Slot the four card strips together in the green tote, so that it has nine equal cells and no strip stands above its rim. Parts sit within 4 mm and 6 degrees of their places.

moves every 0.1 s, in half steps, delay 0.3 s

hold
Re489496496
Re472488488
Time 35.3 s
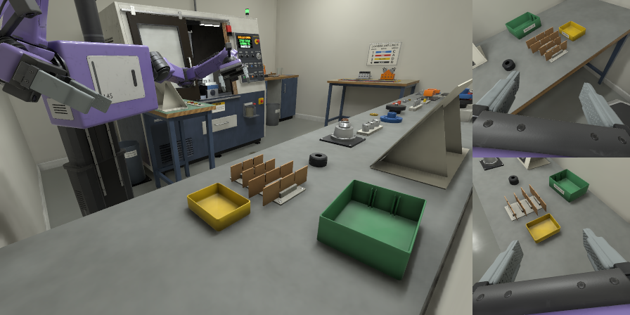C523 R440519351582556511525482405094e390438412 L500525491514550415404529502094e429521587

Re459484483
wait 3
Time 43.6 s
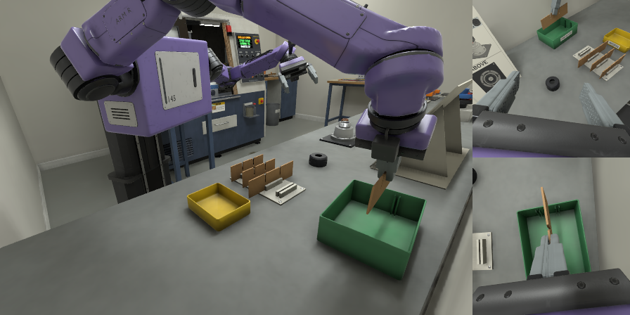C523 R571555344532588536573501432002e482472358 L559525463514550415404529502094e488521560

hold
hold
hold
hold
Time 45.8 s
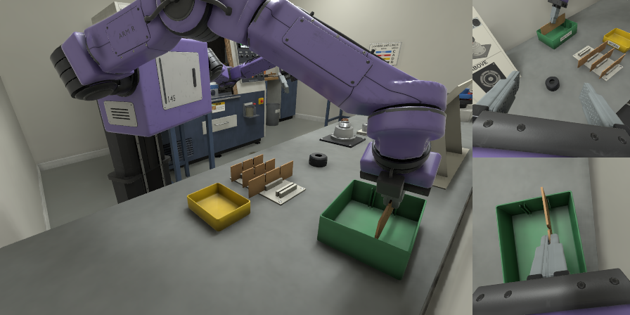C523 R573567342536585538573500431002e485483353 L559525463513550415404529502094e488521560

R500514500
R500514500
R500514500
R500514500
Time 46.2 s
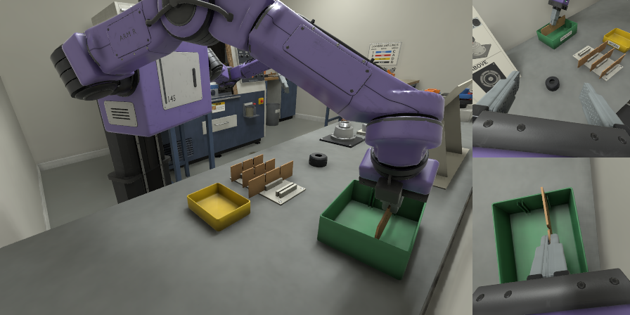C523 R573570342537585538573500431002e486484353 L559525463513550415404529502094e488521560

R498514499e506510502
R498514499e506510502
R500514500e507512505
R500514500
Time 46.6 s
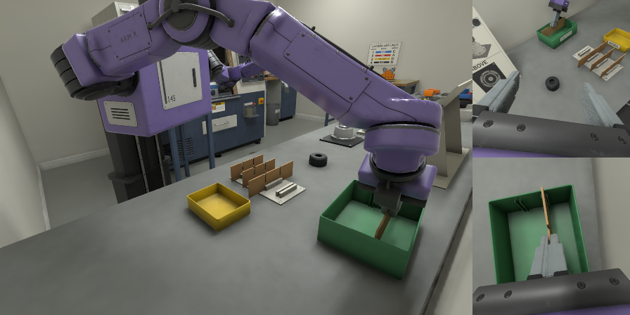C523 R573572342537585538573500431002e486486352 L559525463513550415404529502094e488521560

R500516500
R500516500
R500514500
R500508500
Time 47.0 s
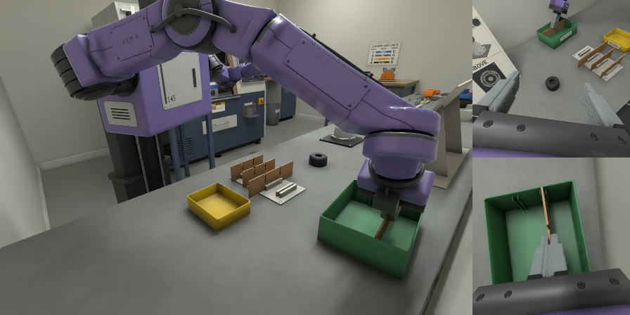C523 R573574342537585538573500431002e487488353 L559525463513550415404529502094e488521560

R500504500
hold
hold
R500502500502500501522
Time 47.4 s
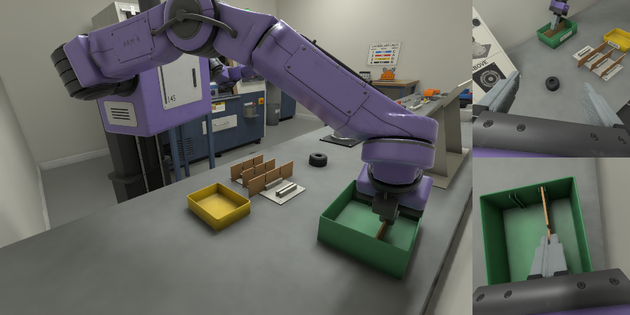C523 R573577342536585538573500431002e487489353 L559525463513550415404529502094e488521560

hold
R500502500
hold
hold
R500486500
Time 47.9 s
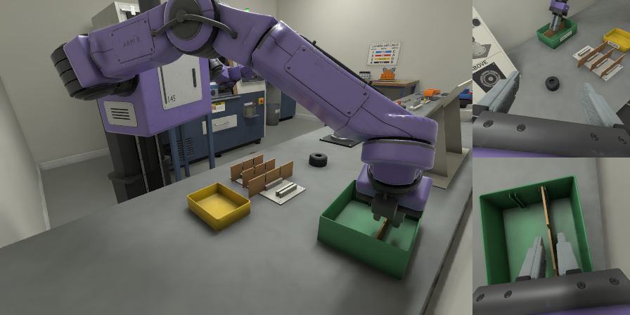C523 R573577342536585538573500431021e487489353 L559525464513550415404529502094e488521560

R500466500
R497436503
R490410511
R471410534500502500500
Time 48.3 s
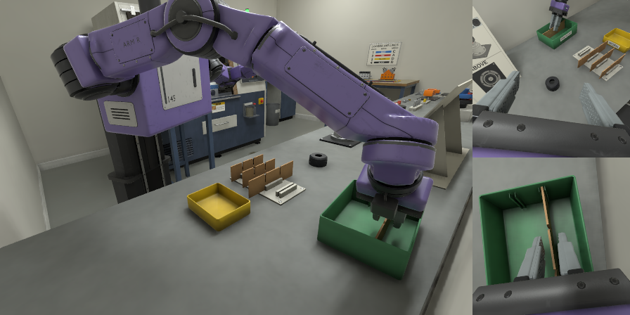C523 R573577342536585538573500431024e487489353 L559525463513550415404529502094e488521560

R446430561
R425460585500504500500
R412482598499504502500e455398560
R408494603499506502500e453412560
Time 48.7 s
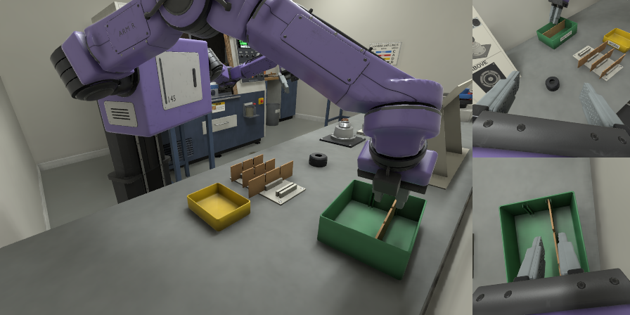C523 R571565343537585538572500431024e484479355 L559525463513550415404529502094e488521560

R407500605e452424557
R405500604501504503500e448432549
R405500604501504503500
R406500602501506503500
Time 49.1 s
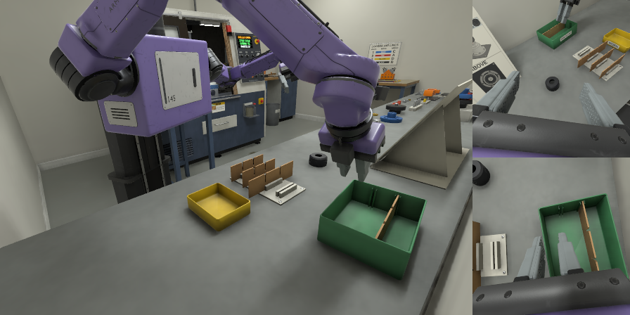C523 R558559358538585537570499429024e477461364 L559525463513550414404529502094e488521560

R406500602
R409506599501504503500e451460523
R415516595501504503500e461472507
R432536576e485492482
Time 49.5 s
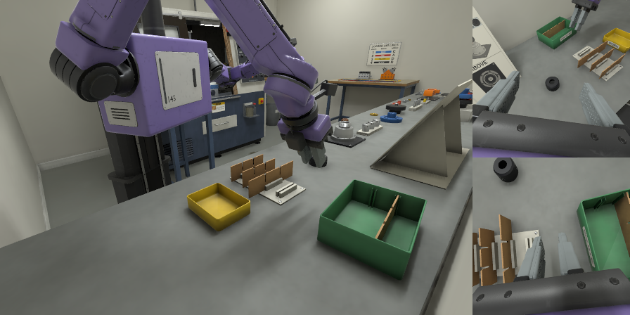C523 R543559375539585536568500427024e467450371 L559525463513550414404529502094e488521560

R454554551500502500500e511518445
R475568527
R490572511
R493564502
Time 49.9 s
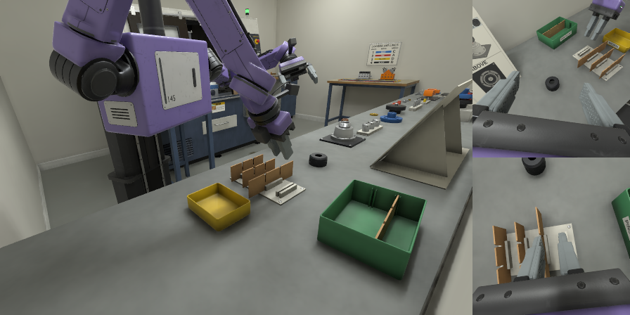C523 R529561391539585535566500425024e460445372 L559525464513550414404529502094e488521560

R496550501499500502500
R498532499
hold
hold
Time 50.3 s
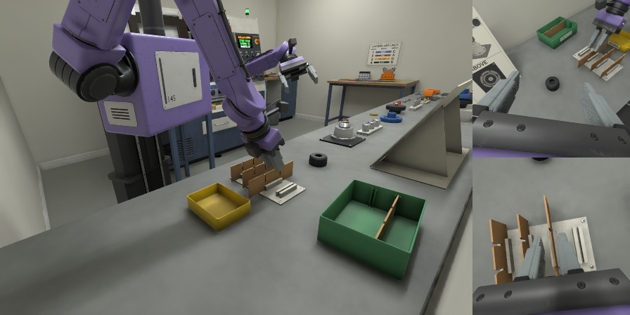C523 R525572394539585535566501424024e467452361 L559525463513550415404529502094e488521560

hold
hold
hold
R499500502500500500476
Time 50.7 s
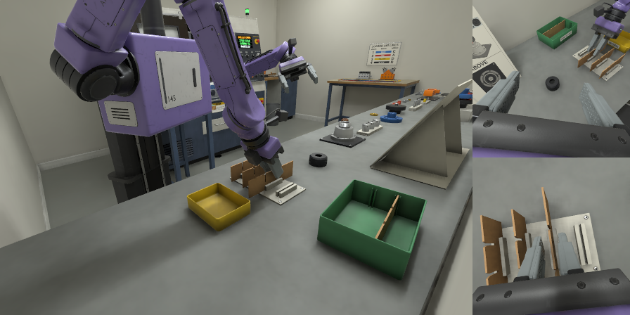C523 R525576394539585534565501424024e470454362 L559525464513550414404529502094e488521560

hold
R500500500
hold
R500496500 L497502497500502500460
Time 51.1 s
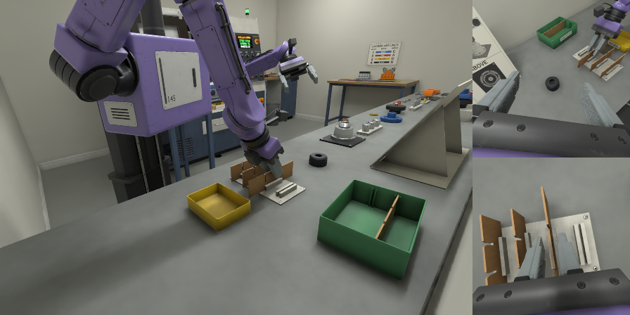C523 R525576394539585534565501424010e470454363 L559525463513550415404529502094e488521560

R500478500 L486508484504506499460
R500456500e464478476 L474516465508510501460
R500424500e446452515 L457528442516518502500
R503404497e436434572 L444536425521524501500
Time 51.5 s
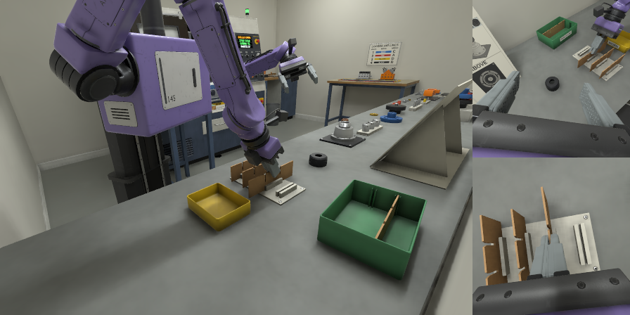C523 R525576394539585535565501424002e470454362 L559525463513550414404529502094e488521560

R515396482500498500500e438434607 L434544412525530501500
R529404461499498502500 L429550408525532501460
R553430436499496504500 L426552403527534501470
R572462413499494504500 L426552399527534501500
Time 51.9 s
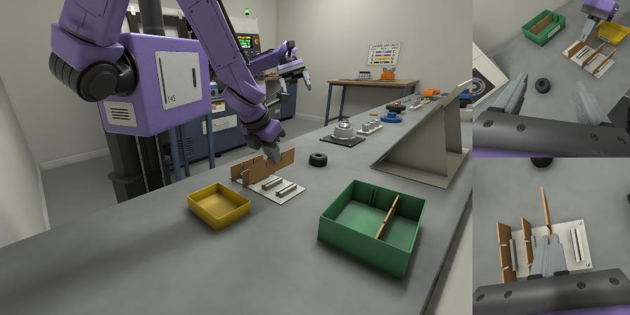C523 R526564393540585535566500424002e462447364 L552530453504558419405527515056e494517560

R583486398499494504500 L425552396529534502500
R587498395497494501500 L425552396527534501500
R587500395497494501500e562550469 L426552399527534501500
R585500399496494501500 L425550403527534501500
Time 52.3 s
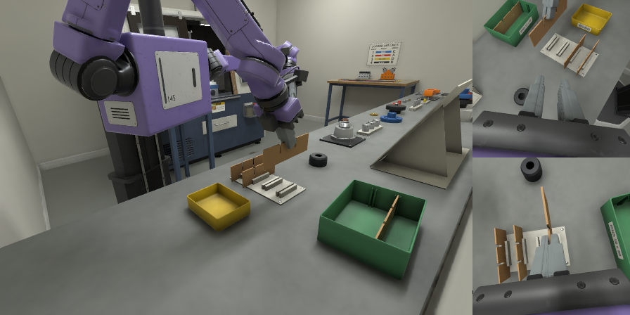C523 R535552384537586535568501426002e458443376 L540538437488570429410522537024e510504553

R585500399496494501500 L425550403527534501500e588436345
R585504399496496501500 L427548401526534503500
R578518407497496501500 L430552405525532502500
R564532423498496499500 L436554413523530502500
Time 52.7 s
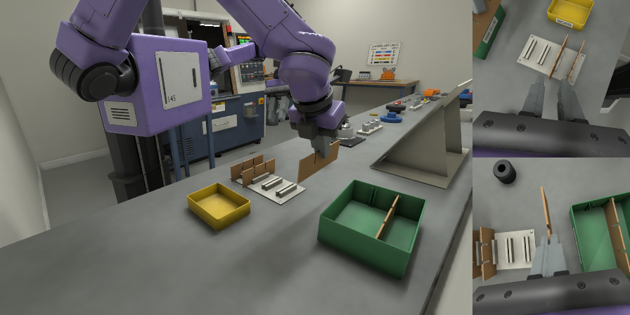C523 R550552367535587535571501429002e468451371 L528547420475580446419513557024e528489535

R544538450 L451554436517522500500e526502375
R524536475 L466550458511514500500
R510524491 L483534481
L494516494500502500500
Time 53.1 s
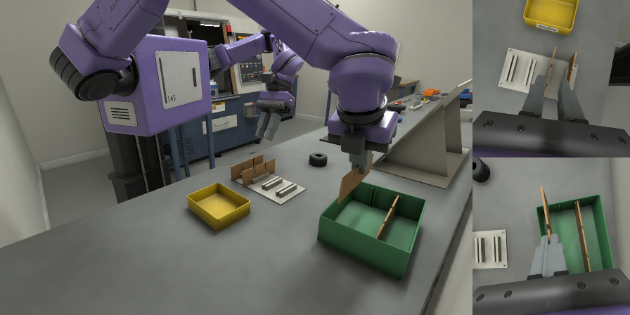C523 R562556352533588535573501431002e478463363 L517556405465586464431502573024e539482508

hold
hold
hold
hold
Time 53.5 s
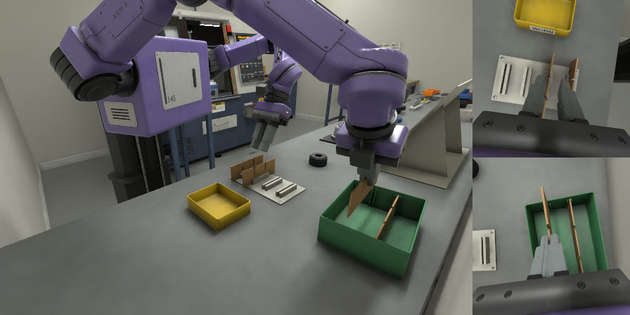C523 R564560350533588535573500431002e481468360 L514561401463588468434500576024e542484497

hold
R500504500499500502500 L500502500
R500508500 L500506500
R502512501 L500510500
R502514501 L500512500
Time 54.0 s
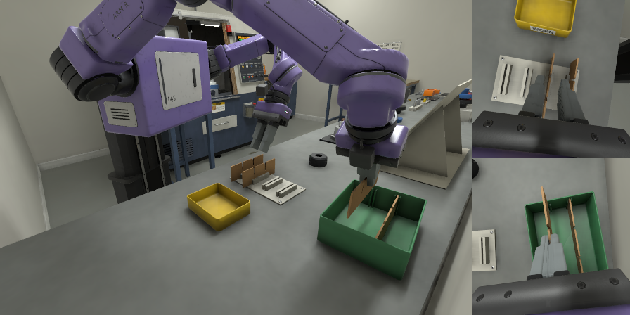C523 R564560350533587535573500431002e481468360 L514561401463588468434500575024e542484497

R502514501 L500512500
R501514503 L500512500500502500500
R501514503 L500512500
R502514501 L500512500
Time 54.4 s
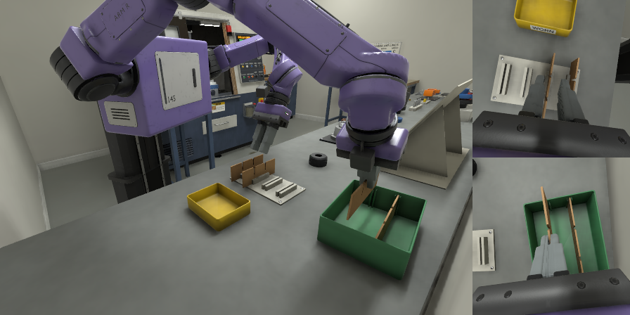C523 R565561350533588535573500431002e481469360 L514563401463587468434500575024e542484496

R500514500501500498500 L500512500
R499514497503500497500 L500512500
R496512499506500496500 L500512500
R496512499506500494500 L501512498
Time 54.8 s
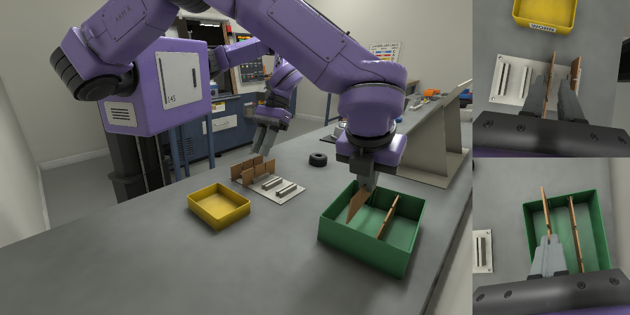C523 R565564350533588535573500431002e482471360 L515565401463587469435500576024e542485496

R498512499 L501512498
R498514499 L500512500
R500514500 L500512500
R500514500 L499512502
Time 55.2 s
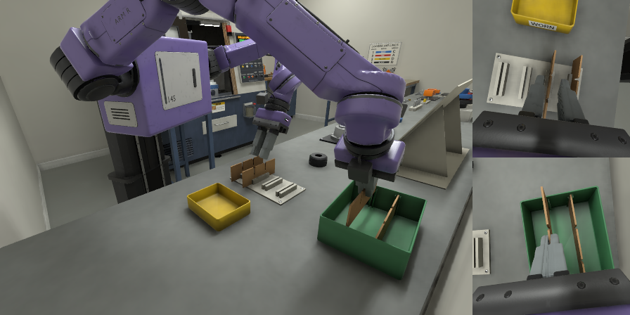C523 R565566350535586537573500431002e482472358 L515567401463587469435500576024e542486495

R500514500 L500512500
R500516500 L500512500
R500516500 L500512500
R500514500 L500512500
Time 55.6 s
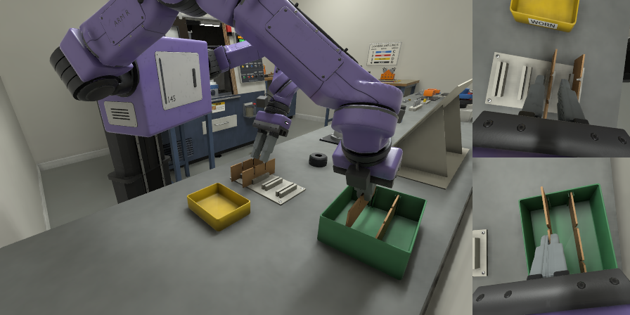C523 R564568350536585538573500431002e482473356 L515569401463587469435500576024e543487494

R500514500 L500512500e504512501
R498514499 L500512500
R498516499 L498512499
R500516500 L497512501
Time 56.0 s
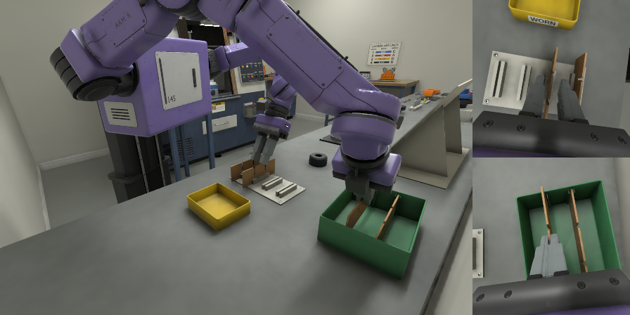C523 R565571350536585538573500431002e483474356 L515571401463587469435500576024e543488494

R500514500 L500512500
R500514500 L500512500
R500514500 L500512500
R500514500 L500512500
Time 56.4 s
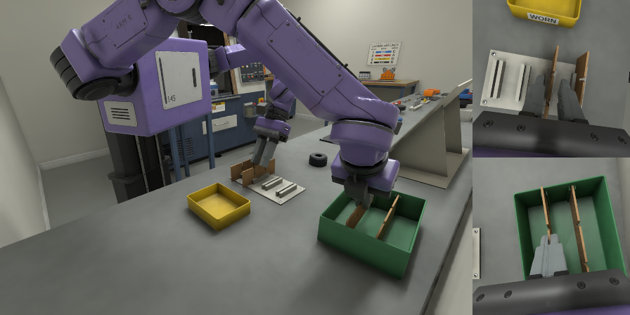C523 R564574350536585538573500431002e483476355 L514573401463587469435500576024e543489494

R500514500 L500512500
hold
hold
hold
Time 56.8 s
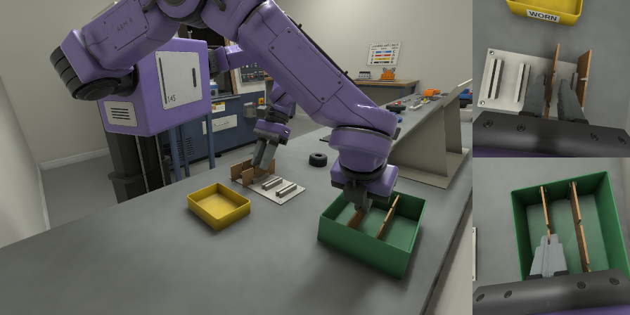C523 R564576350536585538573500431002e484478355 L515575401463587468435500576024e544490493

R500502500500500500522 L500500500500500500476
hold
R500502500 L500500500
hold
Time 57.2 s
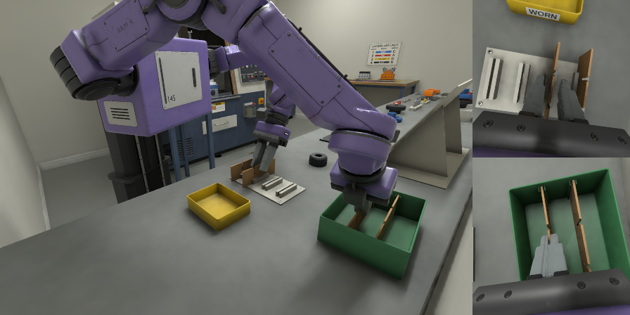C523 R565577350536585538573500431002e484478355 L515576401463587469435500576024e544491493

hold
R500486500 L500486500
R500466500 L500466500
R499438502503500499500e487462512 L501432498499498502500e493474519
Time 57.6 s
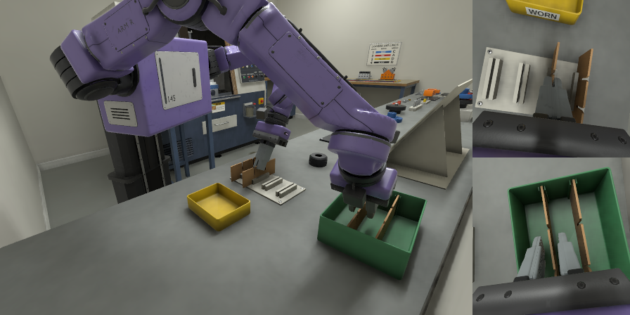C523 R564577350536585538573500431024e484478355 L514576401463587469435500576002e544491493

R497412503509504499500 L503400497499498504500e490466528
R492404505522510497500 L514390486494490517500e493480538
R486412510541518493500 L530396475490478535500e499510538
R478430507557522491500 L547418464485468552500
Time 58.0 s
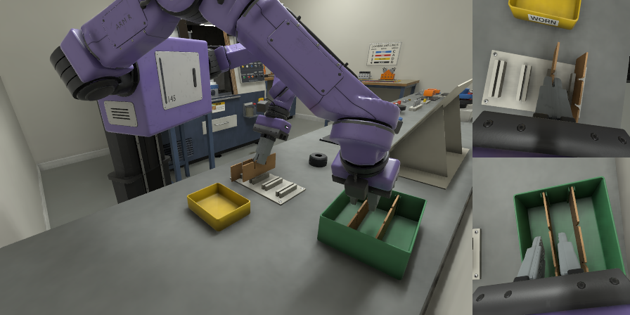C523 R565571350536585538573500431024e483475355 L515569400463587468434500576002e543488494

R477444500564526489500 L560436462482462562500
R473450492565528490500 L568450465479460565500
R472450490567528490500 L573456469478458567500
R469448491568528488500 L575458470478458567500
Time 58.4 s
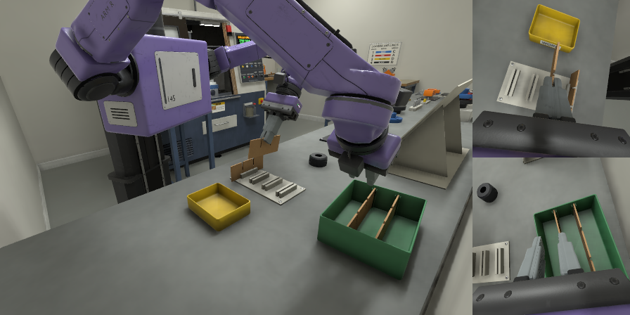C523 R562557351543573552566514426024e477468351 L520553397452577458427491567002e542488500

R469448491566528488500 L575458468478458567500e503574520
R473450492566528488500 L575458463478458567500e500572511
R476450496566528488500 L574458459480456567500e498568506
R478452503565526490500 L573458452480456567500e497566497
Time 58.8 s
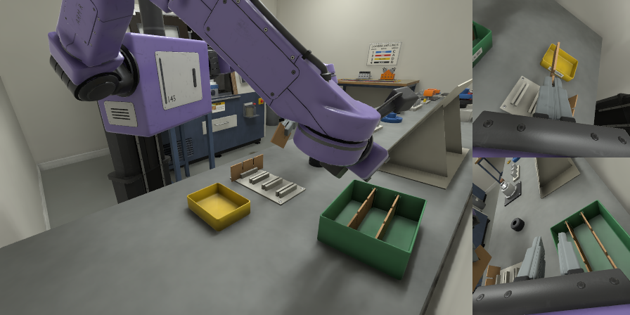C523 R557549349557547567554540426024e466469336 L531545392440550437420469551002e543498505

R480450508565528490500 L572458447480456567500
R483450511565528490500 L570458442478456567500
R484450514566528488500e447544459 L569458438478456567500
R489450519566528488500 L570460436481458565500
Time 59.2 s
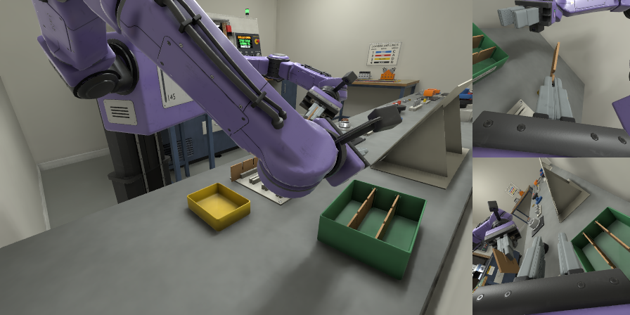C523 R554541349569521570547560435024e456472324 L542539386443523421424448539002e543509506

R496450524564526487500 L569464438481458563500
R509456533552522491500 L563468448483462558500
R526470539534514493500 L551476463486470546500
R537482545518508498500 L537486479490478533500
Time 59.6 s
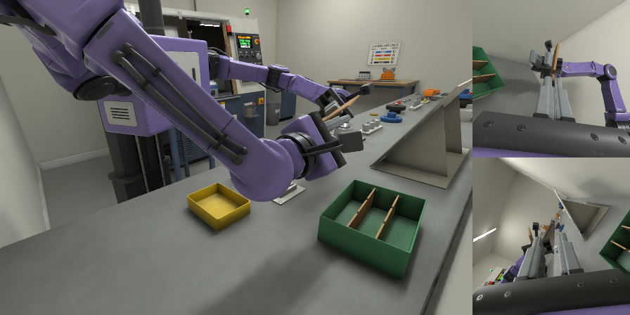C523 R551532352581489558542581458024e447479316 L555530374464491407442424530002e543519502

R543492545 L522494491
R537494539e541500517
R530496530 L503500499
R519498519
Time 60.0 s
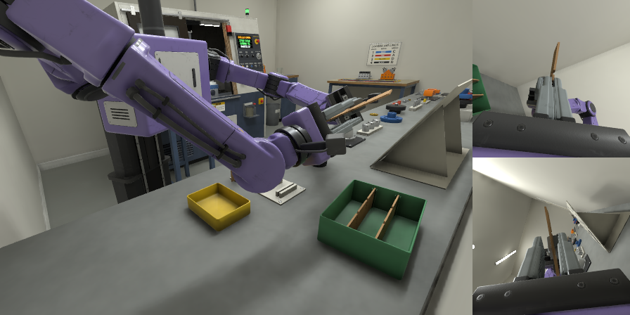C523 R555527358585475547541587471024e447485314 L563526369483477404458414528002e541527499

hold
R503498503
hold
hold
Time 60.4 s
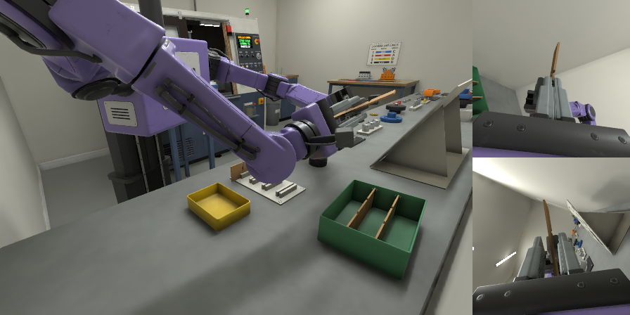C523 R560526363585475547541587472024e452485316 L564526368485476404459413528002e541528498

hold
R500500500500500500476
hold
hold
hold
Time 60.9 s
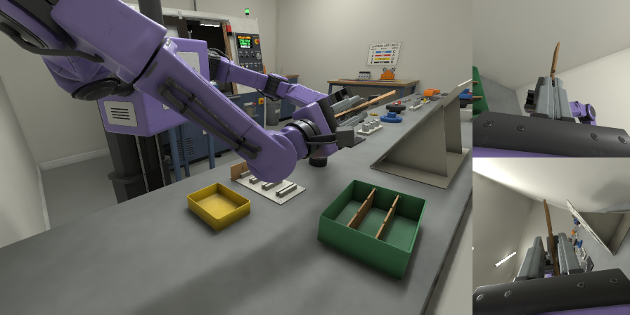C523 R560526363585475547541587471024e453485317 L564526368485476404459413528002e541528498

L500500500500500500522
hold
hold
hold
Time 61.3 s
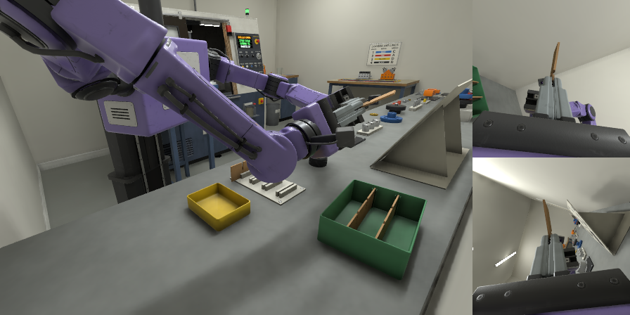C523 R560526363585475547541587471002e453485317 L564526368485476404459413528004e541528498

R497500497 L503500503
R487502483499500502500 L511498517
R482506468495502509500 L517500536501502496500
R493516466483508524500 L504508554504510482500
R508528473473514539500 L481518565510520467500
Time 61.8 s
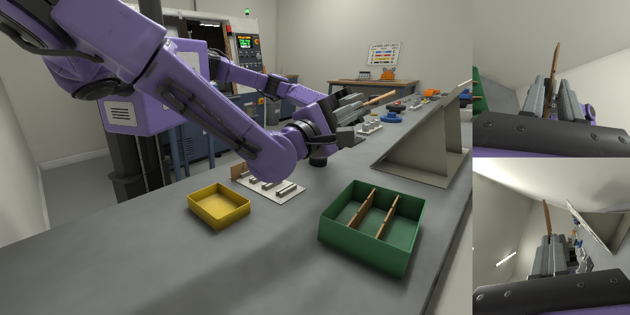C523 R560526363585475547541587471002e453485317 L564526369485476404459413528024e541528498

R523536483465518551500e502412541 L451530565514530454500
R529542485462520559500e516400561 L428536557518536445500
R531542486461522562500 L414540550520540439500
R530542483461524562500 L409540546520542437500
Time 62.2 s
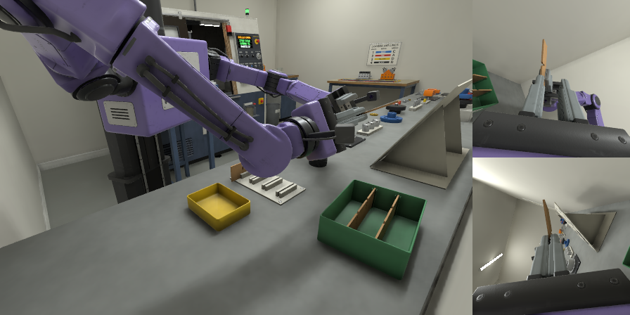C523 R559529358589492544527588461002e449480317 L564528377477481405451417528024e541525503

R527542484459524562500 L407542545520542437500
R525540484459522562500 L408542548520542437500e500452517
R525540484458522564500e553448606 L410544548520542437500e499450515
R523536483459522562500e550476584 L414544550520542437500e500448511
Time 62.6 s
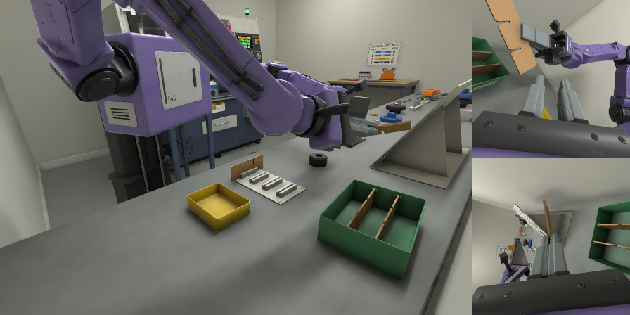C523 R564536356590527533496582443002e453465328 L552533384456500410435431531024e542516509

R523536483459524562500e553502566 L417544549520542437500e499442508
R521534482459524562500 L417542547520540437500e498442506
R519534481459522562500 L417542547520540437500
R518536485461522560500 L420542550520540437500
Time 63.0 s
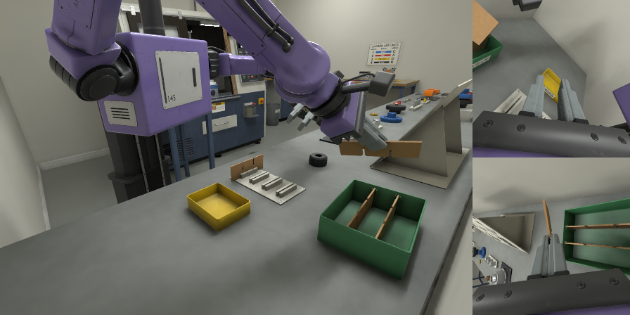C523 R569543353575566508460555427002e461455344 L535541393441532426422455543024e542508512

R514550490466518554500 L422542551520542437500
R512562496472516543500 L425540549520540437500
R508562496482510527500 L427542548520540439500e492432474
R503550497 L433544544518536445500e492440469
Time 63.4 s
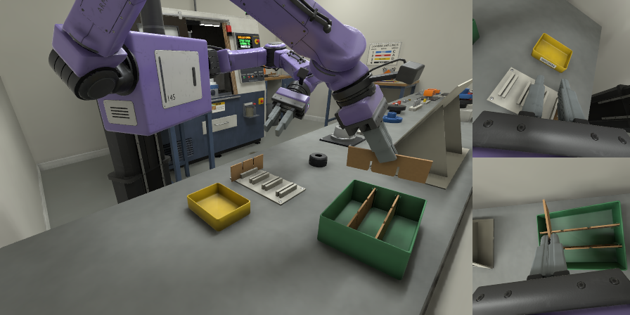C523 R572549349547586482437519425002e472459354 L521548401443561445421478557024e542498512

R500530500 L449548535514528456500e495460466
L467546522510518472500
L483534511505510485500
hold
